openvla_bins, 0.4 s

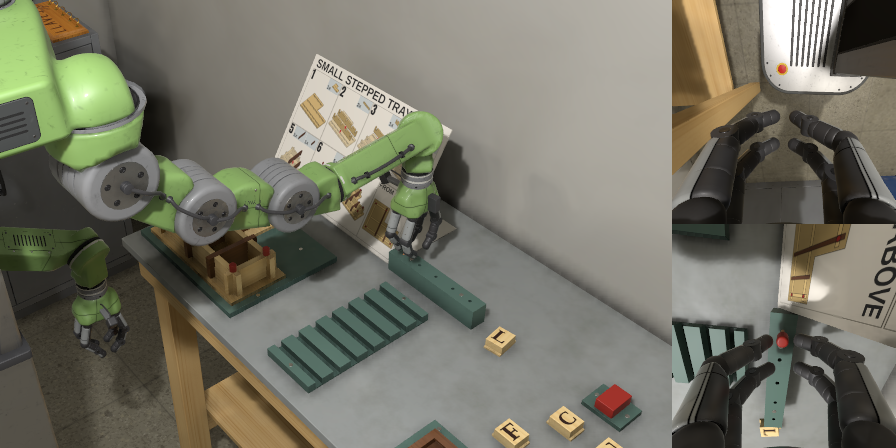R 150 38 1757, 0 79 61, 68 -44 58, 22, tips 18 -19 146, 18 19 146, -18 19 146, -18 -19 147. L -486 253 1891, 0 79 61, -82 35 -45, 9, tips 18 13 147, 18 -12 146, -18 -12 147, -18 13 146. Base. Camera 1980, 0 -79 -61

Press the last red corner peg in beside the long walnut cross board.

127 129 128 128 128 128 26 128 131 128 128 124 128 128 124 128 128 132 128 128 128 128 128 128 128 19 128 128 128 128 128 128 128 128 128 128 128 128 128 128 128
